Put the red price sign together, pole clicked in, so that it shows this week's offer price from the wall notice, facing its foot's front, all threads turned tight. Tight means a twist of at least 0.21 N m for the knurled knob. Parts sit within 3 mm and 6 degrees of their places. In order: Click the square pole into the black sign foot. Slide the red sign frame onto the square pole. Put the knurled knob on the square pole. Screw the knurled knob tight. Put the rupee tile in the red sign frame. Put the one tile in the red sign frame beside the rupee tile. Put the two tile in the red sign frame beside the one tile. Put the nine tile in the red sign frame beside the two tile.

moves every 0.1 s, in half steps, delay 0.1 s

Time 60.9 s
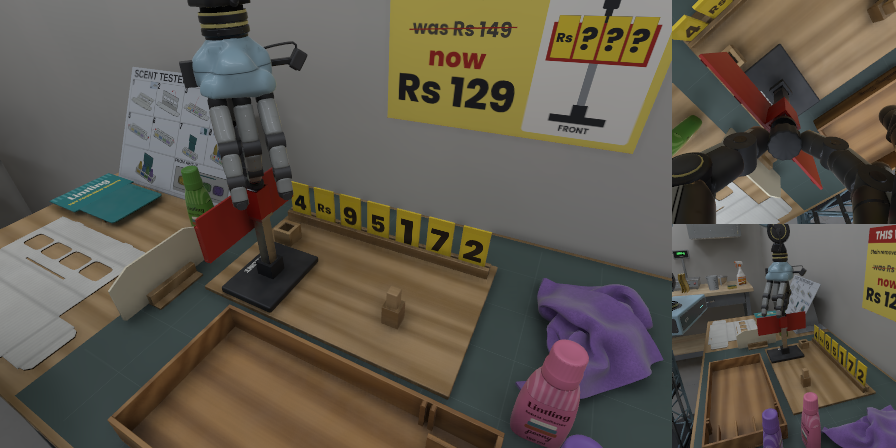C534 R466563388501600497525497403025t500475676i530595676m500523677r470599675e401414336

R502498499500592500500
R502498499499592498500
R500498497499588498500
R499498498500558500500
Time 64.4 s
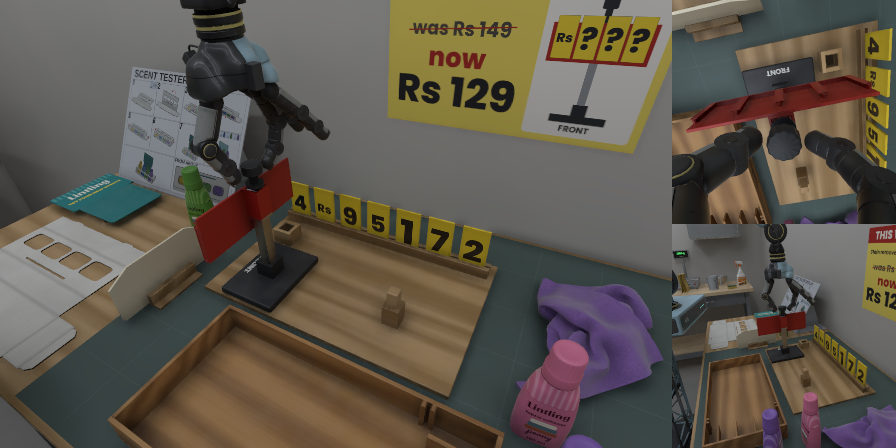C534 R466562388502600502565497576039t500467676i530624657m500530678r470625657e407414326

R500500500500416500500
R500500500501414502500
R502500499501416502500
R502500499500416500500
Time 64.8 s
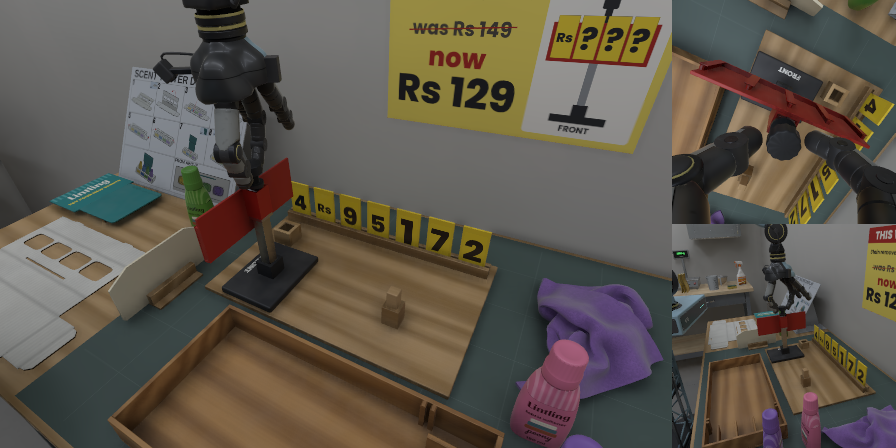C534 R466562388501600503507497600039t500467676i530624657m500530678r470625657e410414323

R500500500500416500500
R500500500500414500500
R500500500501414502500
R500500500501412502500
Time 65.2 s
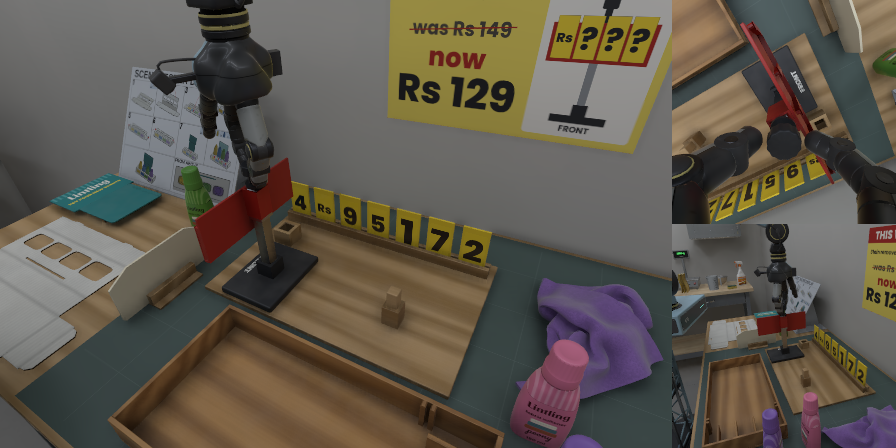C534 R466562388499600503446497584039t500467676i530624657m500530678r470625657e413414321

R500500500500410500500
R500500500500410500500
R500500500500408500500
R501500502501406502500e528508481
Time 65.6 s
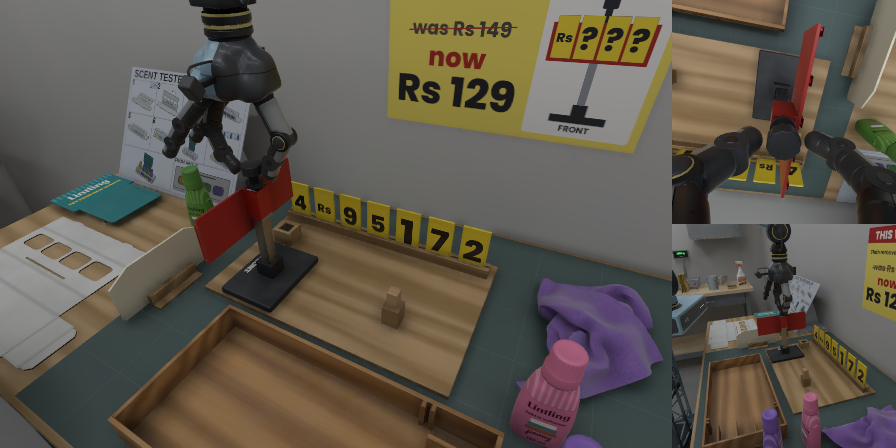C534 R466562388497600501406497533039t500467676i530624657m500530678r470625657e417415318

R501500502501404502500
R500500500500404500500
R498500501500414500500
R498500501500450500500
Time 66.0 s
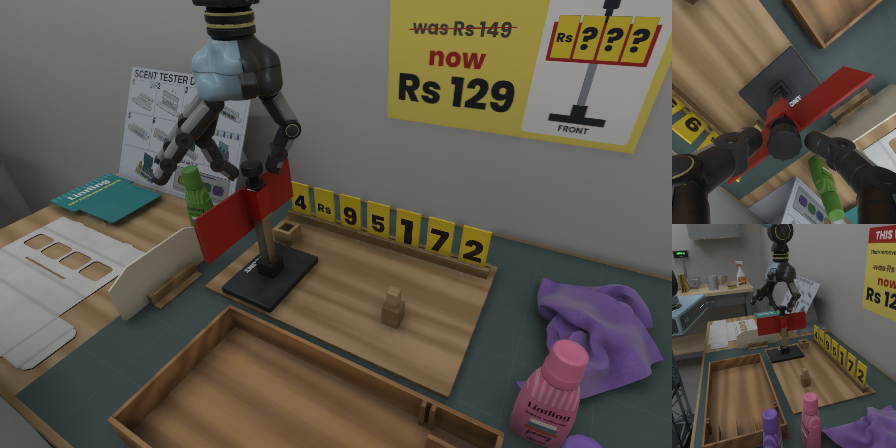C534 R466563388497600499407497463039t500467676i530624657m500530678r470625657e423417315

R502500499500484500500
hold
hold
R500500500t500502500m500498500
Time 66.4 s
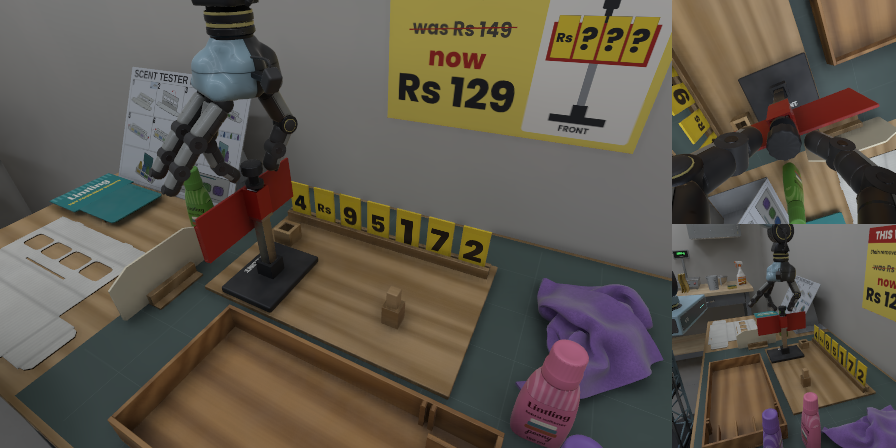C534 R466563388497600498418497443039t500467676i530624657m500530678r470625657e424418313

R500500503t500505500m500495500
R500500503500502500500
Rt500505500m500495500
Rt500505500m500495500
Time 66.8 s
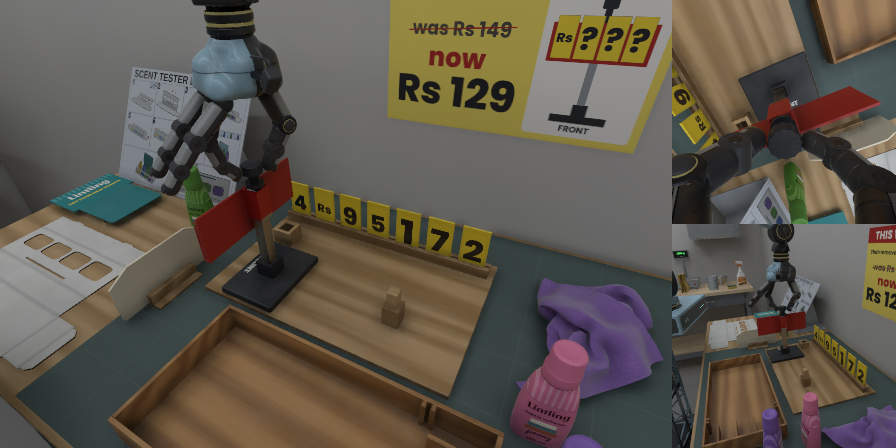C534 R466563388497600498417497444031t500471676i530624657m500526678r470625657e424418314

R500498500500504500500t500505500m500501500
R500500500500526500500t500501500m500498500
R500500500500550500500t500507498i500497503m500487496r500496503
R499500498500574500500t500513495i500494505m500476491r500493506
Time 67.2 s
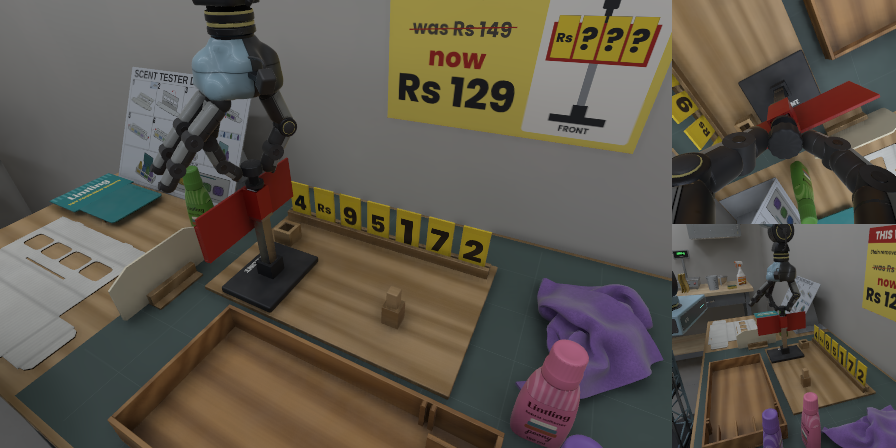C534 R466563388497600499411497455028t500474676i530624657m500526678r470625657e424418314

R499500498500590500500t500518493i500493506m500470487r500493506
R500500500500594500500t500518493i500492506m500472488r500492506
R500498500499592498500t500519493i500492506m500471488r500492506
R500498500499592498500i500492506r500492506
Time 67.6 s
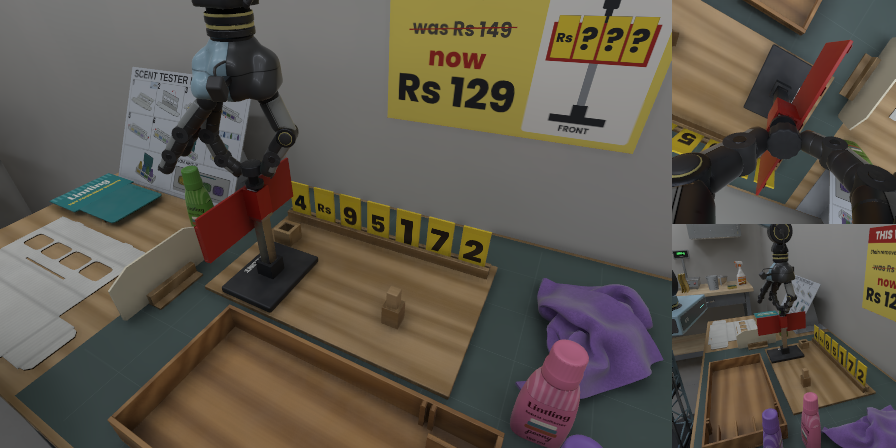C534 R466563388497600501402497518025t500475675i530616664m500523678r470616664e420416317

R500498500500590500500i500492505r500492505
R499498498500588500500i500492505r500492505
R499500498500588500500i500492505r500492505
R500500500500588500500i500492505r500492505
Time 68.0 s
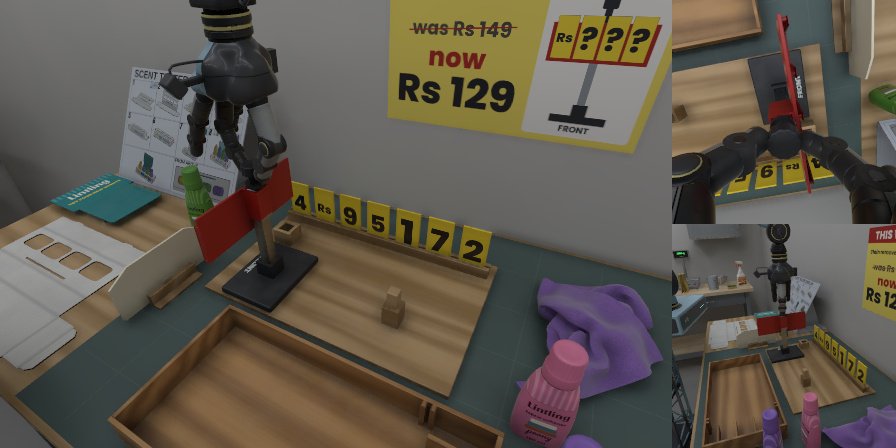C534 R466563388498600503434497575025t500475676i530606670m500523678r470606671e415415320

R499498498500588500500i500492504r500493504
R497500500499586498500
R498500501497584500500i500495502
R498498501498584501500
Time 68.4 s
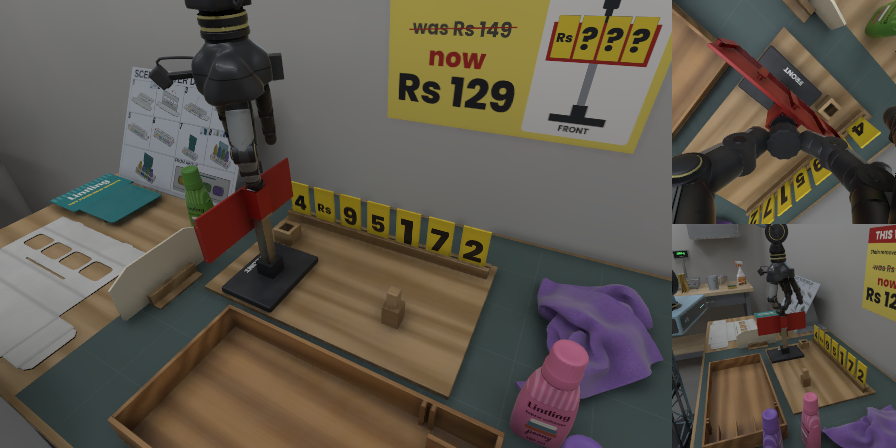C534 R466563388501600503493497600025t500475676i530598675m500523678r470599675e411414323

R498500501500584500500
R498500501499584498500
R498500501499586498500
R498500501500586500500
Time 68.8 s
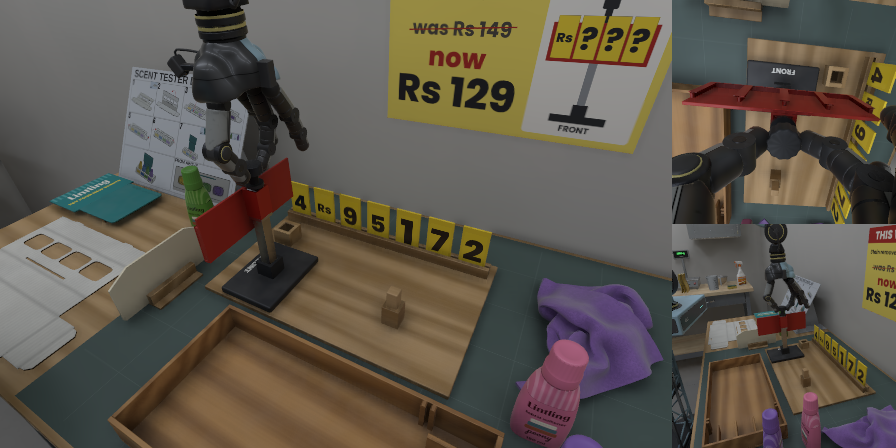C534 R466563388502600502553497585025t500475676i530596676m500523678r470598675e408414325

R498498501500584500500
R500500503500584500500
R500500503499584498500
R500500503499584498500
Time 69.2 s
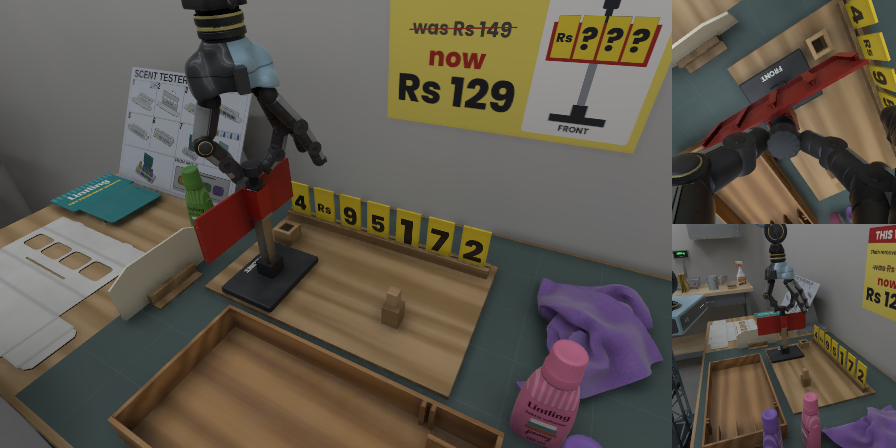C534 R466563388503600501593497536025t500475676i530596676m500523678r470598675e405414328

R500500503500584500500
R500500503500586500500
R500500503500586500500
R500500503500584500500
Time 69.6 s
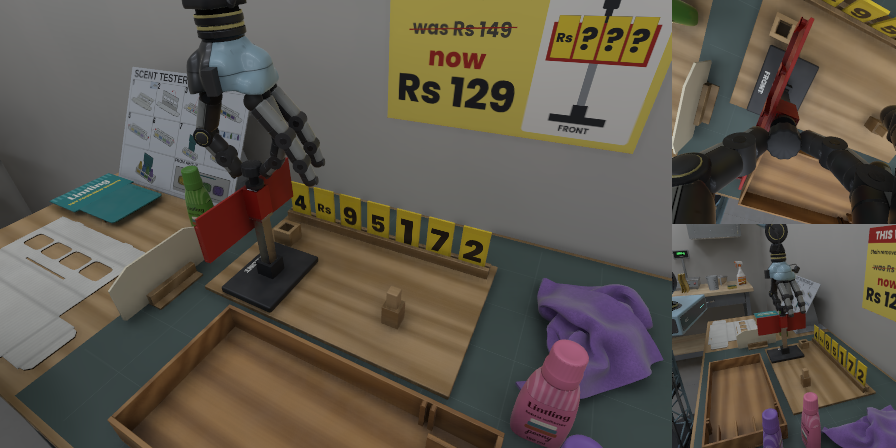C534 R466563388503600499597497474025t500475676i530596676m500523678r470598675e403414331

R500500503500584500500
R501500504500586500500e499502511
R503500503497588500500
R503500503497590500500
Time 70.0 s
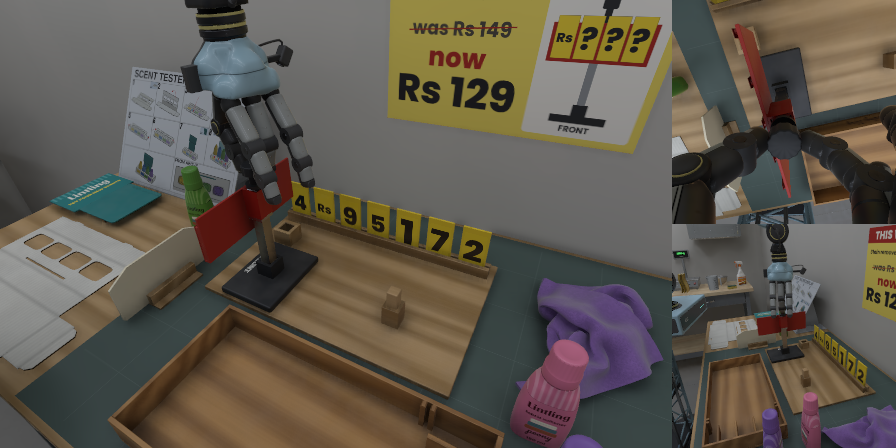C534 R466563388502600498562497422025t500475676i530596676m500523678r470598675e402414334

R503500503500592500500
R501500502502592499500
R501500502500592500500
R501500502499592498500
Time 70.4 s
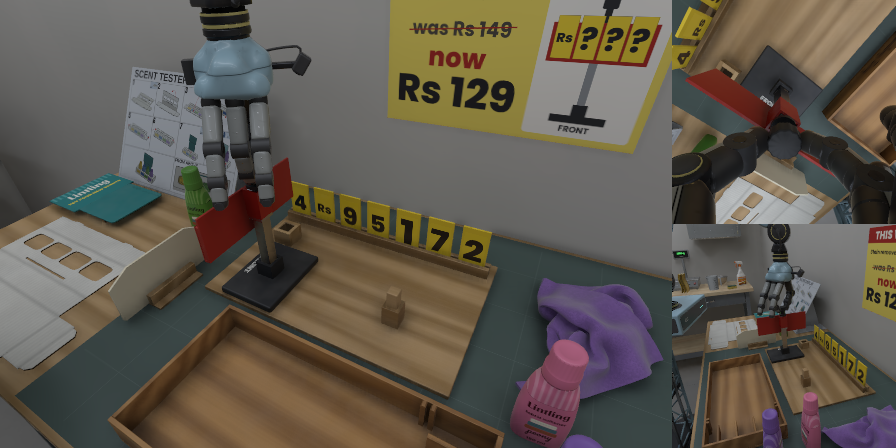C534 R466563388500600497499497400025t500475676i530596676m500523678r470598675e401415337

R501500502499592498500
R503500500500584500500
R503500500500554500500
hold
